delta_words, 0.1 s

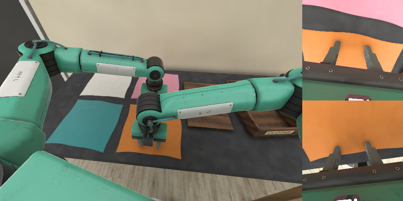R -7 490 239, -1 100 0, 99 1 -12, 54. L 15 492 439, 1 100 1, 99 -1 -13, 53. Base. Head 20 46. Camera 519, 0 72 69, 100 0 0

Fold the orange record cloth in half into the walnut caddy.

R down 8 tipaway 0 L right 1 down 7 near 1 tipleft 1 B500500500
